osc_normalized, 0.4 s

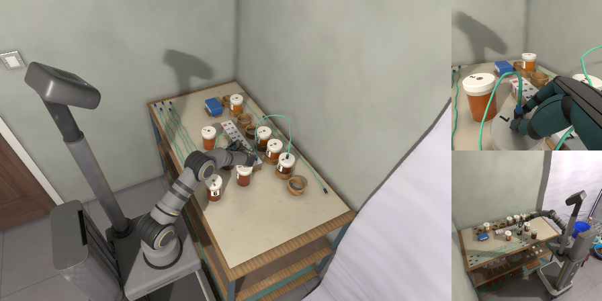R 520 365 144, -38 59 -71, 76 64 12, 5, tips 15 26 105, 13 49 107, 6 38 53. Base. Camera 68 -519 1187, 30 61 -73, 90 -44 0

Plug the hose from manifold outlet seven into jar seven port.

[0.059, -0.093, 0.102, 0.000, 0.000, 0.000, 0.65, -0.005, -0.050, 0.002, -0.008, 0.062, -0.005, 0.000, 0.001, 0.008, 0.000, 0.000, 0.000]
